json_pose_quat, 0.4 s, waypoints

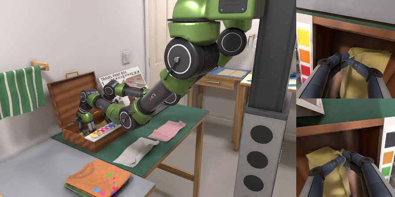R 707 -81 28, -17 0 -99, -98 4 17, 0, tips 0 -12 143, 12 0 145, -12 -1 145. L 706 95 28, -18 0 -98, 98 10 -18, 0, tips 0 10 142, 12 1 145, -12 0 146. Base. Camera -171 838 640, 52 -78 -34, -84 -55 -2
{"right": {"position": [0.707, -0.081, 0.028], "rotation": [0.061, 0.689, -0.720, -0.060], "gripper": 0.000, "thumb": [0.000, -0.012, 0.143], "index": [0.012, 0.000, 0.145], "middle": [-0.012, -0.001, 0.145]}, "left": {"position": [0.706, 0.095, 0.028], "rotation": [0.066, -0.669, -0.738, 0.060], "gripper": 0.000, "thumb": [0.000, 0.010, 0.142], "index": [0.012, 0.001, 0.145], "middle": [-0.012, 0.000, 0.146]}, "base": [0.000, 0.000, 0.000]}

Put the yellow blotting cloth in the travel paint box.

{"right": {"position": [0.709, -0.081, 0.032], "rotation": [0.065, 0.689, -0.720, -0.058], "thumb": [0.000, -0.013, 0.144], "index": [0.012, 0.011, 0.145], "middle": [-0.012, 0.011, 0.146]}, "left": {"position": [0.709, 0.095, 0.031], "rotation": [0.061, -0.673, -0.735, 0.062], "thumb": [0.000, 0.014, 0.144], "index": [0.012, -0.011, 0.146], "middle": [-0.012, -0.011, 0.146]}}
